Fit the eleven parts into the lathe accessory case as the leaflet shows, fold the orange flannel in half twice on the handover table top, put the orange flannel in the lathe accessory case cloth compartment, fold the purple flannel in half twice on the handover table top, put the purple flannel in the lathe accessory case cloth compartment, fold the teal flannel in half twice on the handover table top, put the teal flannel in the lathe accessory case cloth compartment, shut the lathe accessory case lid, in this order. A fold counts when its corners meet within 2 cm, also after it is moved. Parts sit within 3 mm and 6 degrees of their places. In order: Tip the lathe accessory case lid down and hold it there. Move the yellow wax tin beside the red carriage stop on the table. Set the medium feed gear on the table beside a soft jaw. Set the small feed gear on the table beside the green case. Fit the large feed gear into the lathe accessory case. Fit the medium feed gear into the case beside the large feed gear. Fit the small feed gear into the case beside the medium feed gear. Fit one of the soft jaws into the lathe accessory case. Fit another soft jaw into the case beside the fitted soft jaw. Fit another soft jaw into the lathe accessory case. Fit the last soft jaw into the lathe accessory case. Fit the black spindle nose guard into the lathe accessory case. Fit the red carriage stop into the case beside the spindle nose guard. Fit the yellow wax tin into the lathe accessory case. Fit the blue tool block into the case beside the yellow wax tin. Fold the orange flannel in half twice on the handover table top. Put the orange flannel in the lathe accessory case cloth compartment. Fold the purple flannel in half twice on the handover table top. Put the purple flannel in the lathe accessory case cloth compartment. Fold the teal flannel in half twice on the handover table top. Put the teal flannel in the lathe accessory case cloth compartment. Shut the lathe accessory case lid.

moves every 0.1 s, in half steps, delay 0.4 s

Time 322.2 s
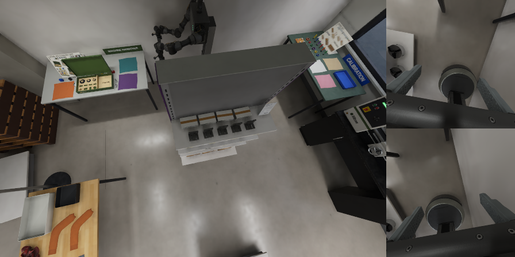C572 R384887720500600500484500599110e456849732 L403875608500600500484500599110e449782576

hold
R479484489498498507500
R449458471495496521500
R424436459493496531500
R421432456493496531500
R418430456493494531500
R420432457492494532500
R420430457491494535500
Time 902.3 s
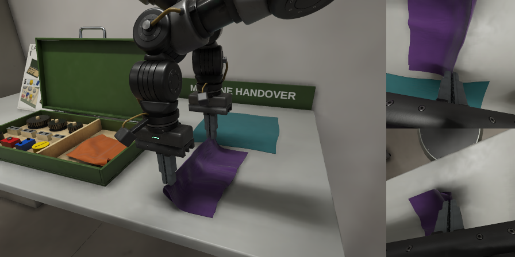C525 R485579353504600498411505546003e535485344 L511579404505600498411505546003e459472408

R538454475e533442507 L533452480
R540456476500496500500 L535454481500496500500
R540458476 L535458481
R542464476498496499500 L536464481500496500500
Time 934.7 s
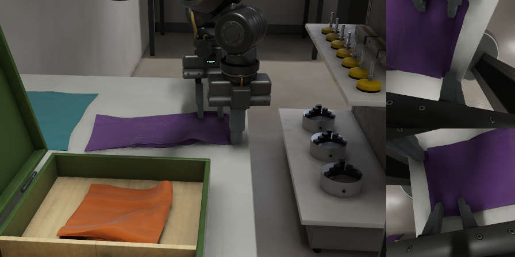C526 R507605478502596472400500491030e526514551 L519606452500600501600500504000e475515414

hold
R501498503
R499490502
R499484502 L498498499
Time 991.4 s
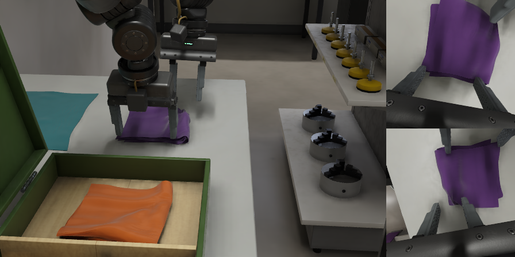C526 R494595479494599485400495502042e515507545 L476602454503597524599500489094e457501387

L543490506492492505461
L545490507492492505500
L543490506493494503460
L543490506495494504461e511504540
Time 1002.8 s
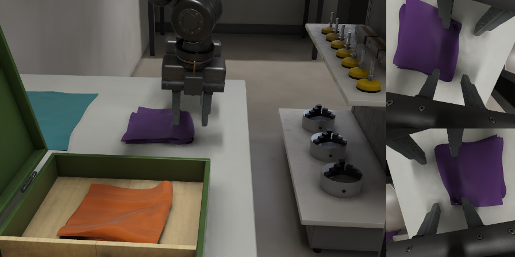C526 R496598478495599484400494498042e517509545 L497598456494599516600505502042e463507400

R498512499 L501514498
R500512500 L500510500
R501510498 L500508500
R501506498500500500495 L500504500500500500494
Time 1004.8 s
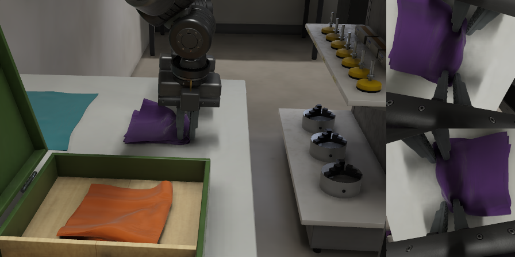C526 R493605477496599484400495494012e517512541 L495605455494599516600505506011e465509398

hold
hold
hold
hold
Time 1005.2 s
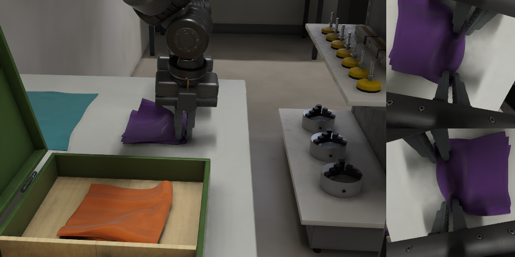C526 R492605477495599484400494494009e517511541 L494605455494599516600505506009e464509398

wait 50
R499504502500500500507
R502504501500500500514
R505504503
R508504503501500498517
R508502503
R507500500
R504492500
R502482501
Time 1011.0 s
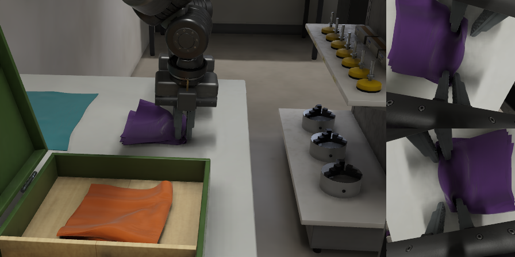C526 R493605478495599484400494494029e517512542 L493605455494599516600505506009e464509398

R499476502
R497474501
R497474501
R497474501500500500500
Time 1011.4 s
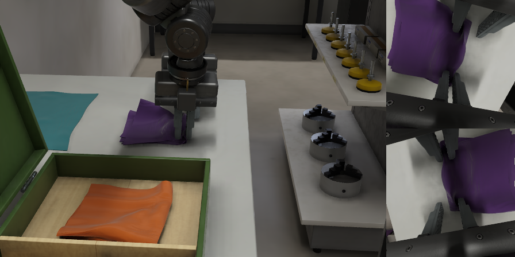C526 R495604478496599484400495493030e517512542 L493605455494599516600505506009e464509398

R500474500
R498476499e490484505
R498486499e491486504
hold
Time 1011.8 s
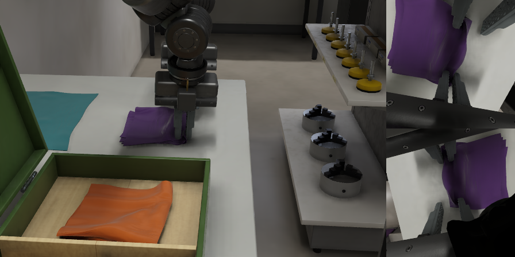C526 R495599478496599484400495494030e516509543 L493605455494599516600505506009e464509398

R500500500
hold
L497508498498500499507
L499508497
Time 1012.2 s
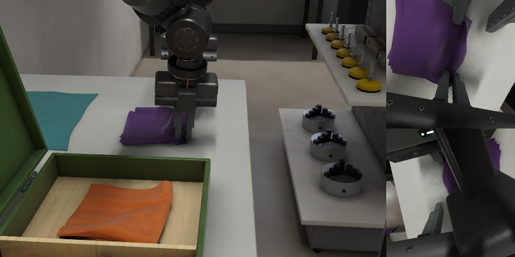C526 R495595478496599484400494494030e515507545 L493605455494599516600505506009e464509398

L504506498500498500514
L507506500
L507504500500500500507
L510504499
L510502499
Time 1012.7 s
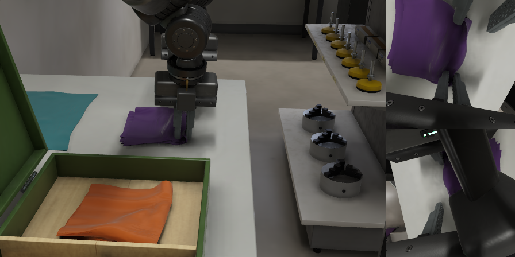C526 R495595478496599484400495494030e514506544 L493605455494599515600505506015e464509398

L507494500
L504484500
L500476500
L500472500
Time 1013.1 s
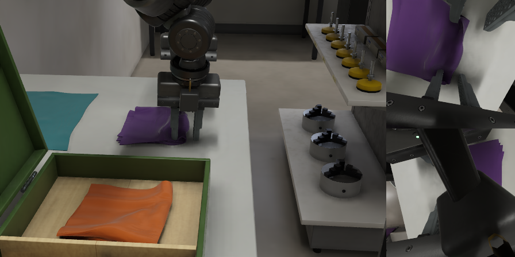C526 R495595478496599484400495494030e514506544 L495605455494599515600506506030e465510398

L500474500
L500474500
L500474500
L500474500
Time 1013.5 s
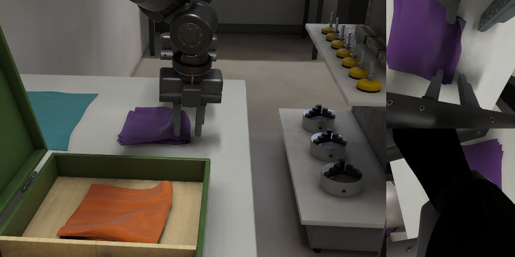C526 R494595478496599484400495494030e514506544 L495602455494599515600505506030e464509398

hold
L500496500
L500500500
hold
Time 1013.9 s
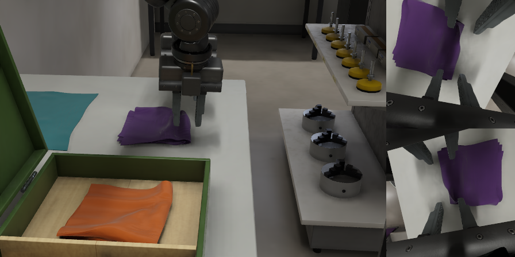C526 R494595478496599484400495494030e514506544 L495597455494599516600505506030e463506399

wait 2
R483502501496502500500 L473504502496502500494e491486506
R467502500490504496500 L445506505493502500488e487476506
R456502503488504497500 L428508509491504499500e485474505
R455502500488504497500 L429510508492504497494e490480505
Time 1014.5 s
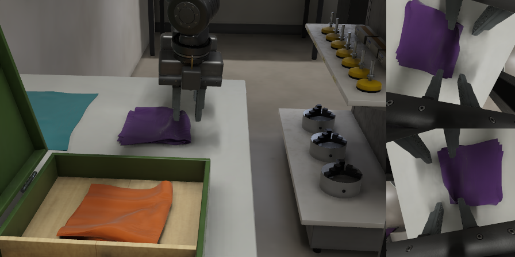C526 R494595478496599484400495494030e514506544 L495595455494599515600505506030e462505399

R457504501488504497500 L427510507492504497500e490480508
R458502500488504497500 L429508505491504499496
R458502500488504497500 L430506506491504499500
R458502500489504498500 L432508507491504499495
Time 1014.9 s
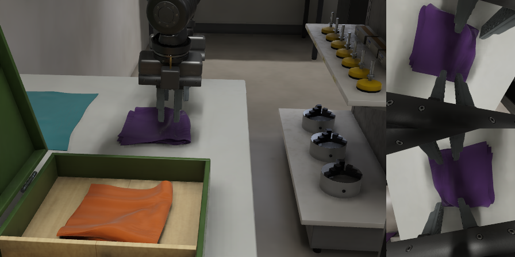C526 R488595478497598478400496496030e514506545 L485596456495599511600505504012e460502400

R461504502489504498500 L435510506491502499500
R465506499489504498500 L440512505494502499500
R477514500 L460514503496502500500
R488520497 L478518501
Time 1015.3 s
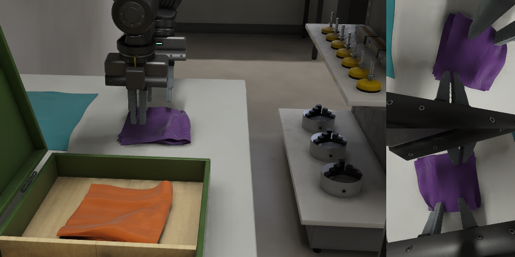C526 R479596478499595470400499499030e513505544 L470598457497600505600503501000e459498403

R498522496500500500500 L493522500
R501522498 L498522499
R501520498 L501518498
R500516500 L501514498
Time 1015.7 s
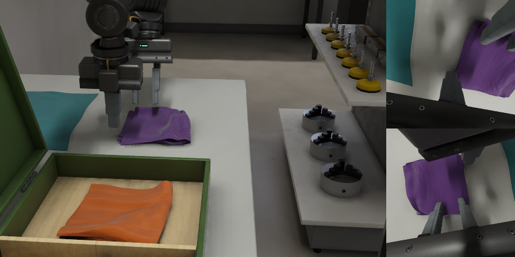C526 R473598478500594465400500501030e512505542 L460601458498600500600502499000e459497407

R500510500 L500512500
R500508500 L502508501
R501508498 L502504501
R500508500
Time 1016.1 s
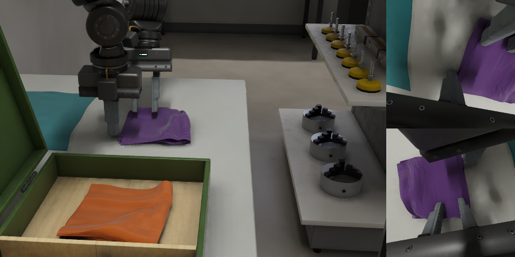C526 R473602477500593465400500501030e512507539 L459605458497600500600503499000e461499408

R499506502 L500504500
hold
R500502504500502500500
R500502507
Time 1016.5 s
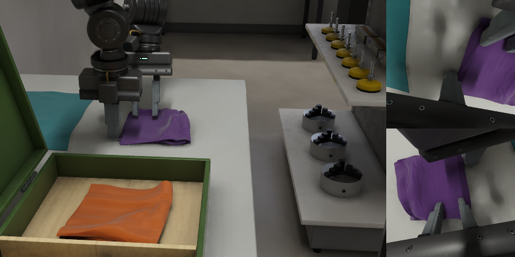C526 R473604477500593465400500501030e512508538 L459606458497600500600503499000e462500409

R499502509500504500500
R499502509
R499502509500504500500
R500502507
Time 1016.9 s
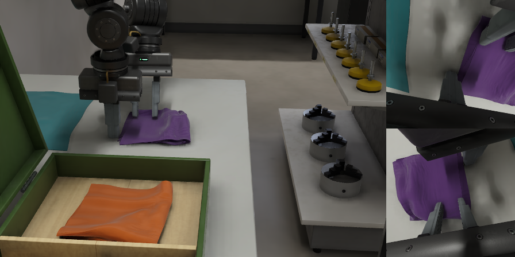C526 R473604478499593464400500502030e513509538 L459606458497600500600503499000e462500409

R502502508500502500500
R501502510500502500500
R501502510500504500500
R499502509
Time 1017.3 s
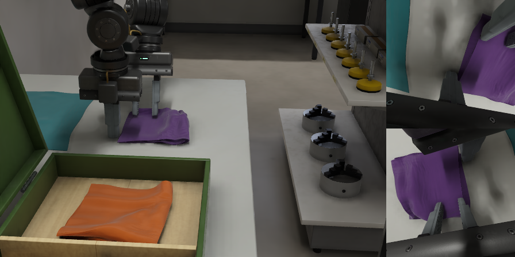C526 R473604479498593464400500504030e514509540 L459606458497600500600503499000e462500409

hold
hold
hold
hold
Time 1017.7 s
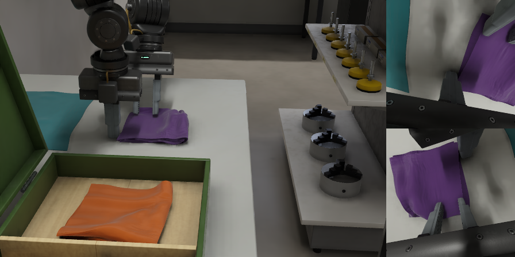C526 R473604481497593464400499506030e515509541 L459606458497600500600503499000e462500409

R501502503
R500502504
R500502507
R500502507
R500502507
R499500506
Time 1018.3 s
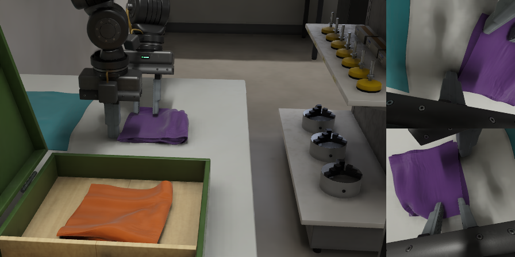C526 R473605482497593464400499506030e515509542 L459606458497600500600503499000e462500409

hold
hold
hold
hold
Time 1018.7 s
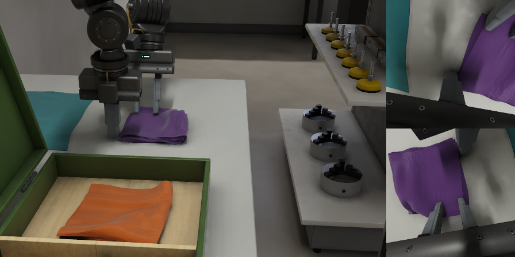C526 R473605483497593464400499506030e515509542 L459606458497600500600503499000e462500409

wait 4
R498494499 L499498502
R498488499 L497490501
R499484502 L498484499499500497500
R501484503 L499482497499500497510
R501482506501500498500 L504482493499502497509
R502484508503500499500 L509482489501502498515
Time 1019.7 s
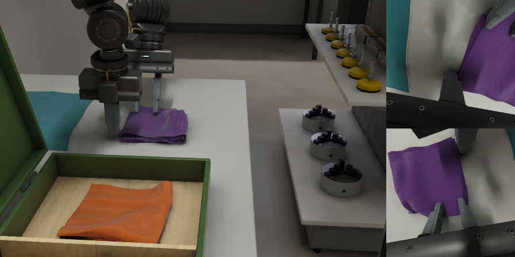C526 R473604483497593464400499506030e515509543 L459606458497600500600503499000e462500409

R503484511503500499500 L513484487501502498500e486486484
R503486514503500499500 L517486485499502497514
R502484515504500500500 L524490484498504499500
R502484515504500500500 L535494486500506500510
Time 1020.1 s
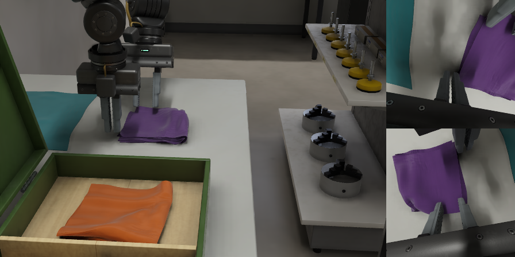C526 R473601484498594465400500506030e515507544 L459603458499600500600501498010e460498408

R503484514503500499500 L543498487500506500500
R504486512503500499500 L546498486500506500509
R503492507 L546498486500508500500
L543500487500508500510
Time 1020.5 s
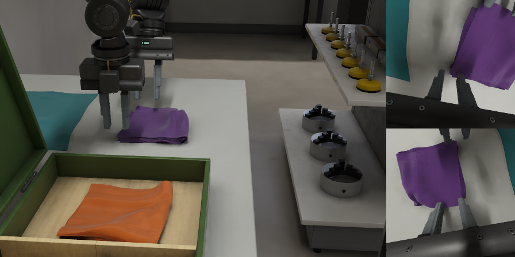C526 R473598486498594467400500506030e515505547 L462600455500600500600500497024e458496404

L541500488498506499500
L537502490498504499500
L529504495500504500500
L521508497
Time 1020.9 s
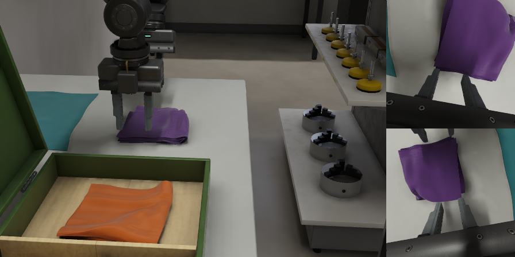C526 R474595489498595469400500506030e515503549 L472599452499600500600501492043e458498402

L513510499
L507512500
hold
hold
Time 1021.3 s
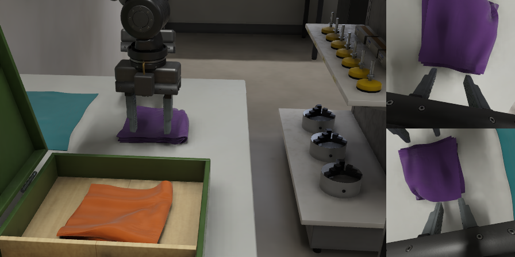C526 R474595489498595469400500506030e515503549 L479599450500600500599500488053e459500401

L501500498
hold
R500498500
L503504499
